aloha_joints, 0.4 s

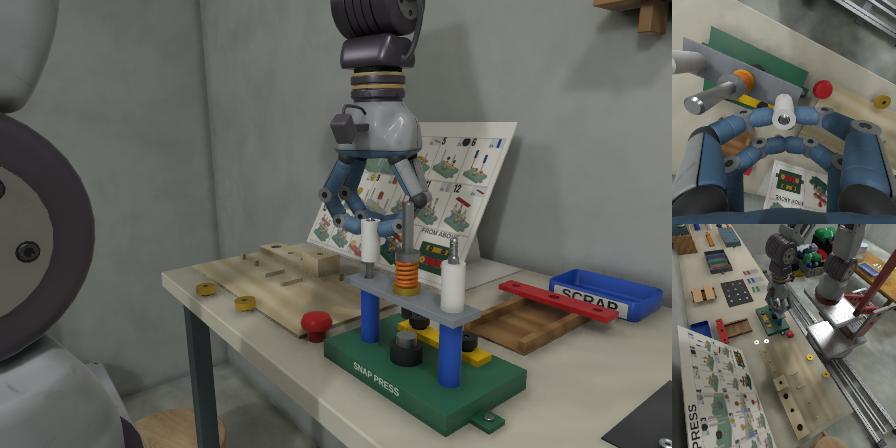R joints -13 10 127 0 44 -102, 683 93 968, 0 0 -100, -42 91 0, 15, tips 18 -15 130, 18 16 131, -18 6 130, -18 -5 130. Torso joints 374. Camera 325 -316 1104, 57 79 -22, 81 -59 -2
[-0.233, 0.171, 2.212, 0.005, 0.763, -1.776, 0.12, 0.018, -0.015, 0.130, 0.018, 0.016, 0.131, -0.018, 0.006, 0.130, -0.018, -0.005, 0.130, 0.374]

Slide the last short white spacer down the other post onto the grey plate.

[-0.233, 0.206, 2.236, 0.004, 0.701, -1.776, 0.01, 0.018, -0.009, 0.127, 0.017, 0.005, 0.125, -0.018, -0.004, 0.124, -0.018, 0.006, 0.124, 0.374]
